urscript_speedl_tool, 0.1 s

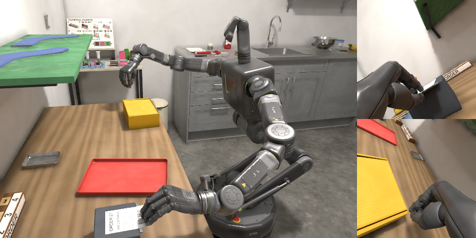R -265 441 1395, -8 99 -13, -49 -15 -86, 0, tips 13 40 124, 22 49 125, 4 50 125, -13 50 122, -28 53 109. L -71 512 518, -82 53 -19, 52 85 12, 1, tips 15 -37 125, 21 -53 126, 4 -53 126, -13 -52 122, -28 -53 110. Base. Camera 595, 1 42 91, 100 -2 0

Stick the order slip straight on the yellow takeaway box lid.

speedl(in_tool([0.000, 0.000, 0.000, 0.00, 0.00, 0.00]), a=5) # right
rq_move(255) # right
set_thumb([0.000, 0.000, 0.000]) # right
set_index([0.000, 0.000, 0.000]) # right
set_middle([0.000, 0.000, 0.000]) # right
set_ring([0.000, 0.000, 0.000]) # right
set_little([0.000, 0.000, 0.000]) # right
speedl(in_tool([0.000, 0.000, 0.000, 0.00, 0.00, 0.00]), a=5) # left
rq_move(255) # left
set_thumb([0.011, -0.102, -0.041]) # left
set_index([0.000, 0.045, -0.021]) # left
set_middle([0.000, 0.020, -0.008]) # left
set_ring([0.000, 0.000, 0.000]) # left
set_little([0.000, 0.000, 0.000]) # left
set_base([0.000, 0.000, 0.00])
